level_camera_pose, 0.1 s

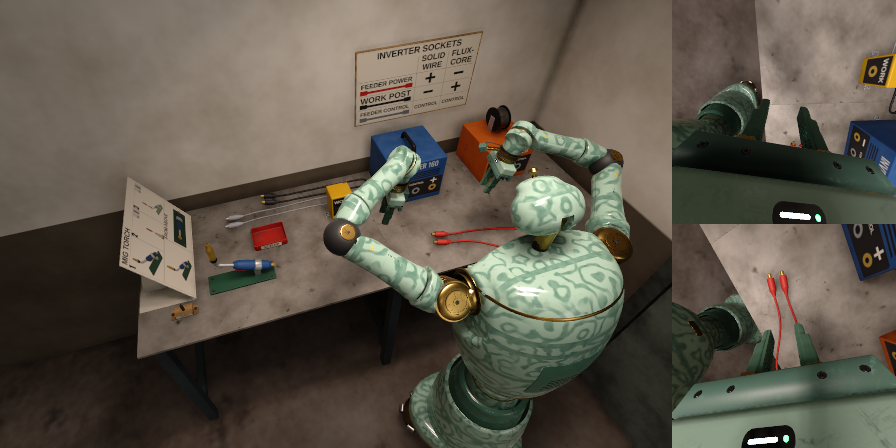R 489 933 1007, -28 96 -2, -4 1 100, 30. L 126 899 847, -19 98 -2, -6 1 100, 40. Base. Camera 2020, -2 74 67, 100 3 0
R622733502472596498496501600030 L532725462481598498494501600040 B500500500

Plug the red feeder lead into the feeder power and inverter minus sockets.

R610742502466594498496501600029 L531725462
